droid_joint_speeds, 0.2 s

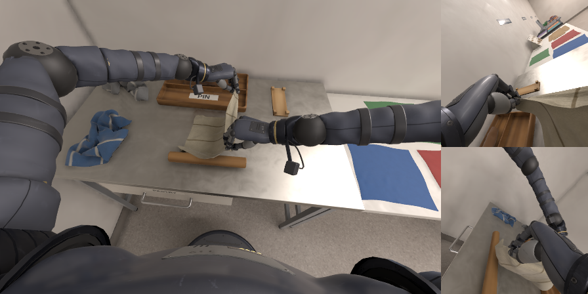R joints 98 45 -123 124 18 -2 62, 402 7 1031, 9 44 -89, 17 88 45, 0, tips 15 40 125, 20 49 125, 8 48 126, -12 47 122, -27 49 110. L joints 93 27 -118 73 2 21 90, 659 7 1030, 20 -42 -89, -37 81 -46, 0, tips 17 -49 123, 23 -57 127, 3 -43 124, -13 -47 122, -27 -49 110. Torso joints 768. Base. Head 6 57. Camera 120 7 1466, 54 5 -84, 10 -100 0

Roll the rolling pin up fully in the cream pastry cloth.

[0.32, -0.22, 0.07, 0.05, 0.23, -0.08, 0.18, 1.00, 0.000, 0.000, 0.000, 0.000, 0.000, 0.000, 0.000, 0.000, 0.000, 0.000, 0.000, 0.000, 0.000, 0.000, 0.000, 0.31, 0.22, -0.11, 0.18, 0.00, 0.14, 0.15, 1.00, 0.000, 0.000, 0.000, 0.000, 0.000, 0.000, 0.000, 0.000, 0.000, 0.000, 0.000, 0.000, 0.000, 0.000, 0.000, 0.000, 0.000, 0.000, 0.00, 0.00, 0.00]
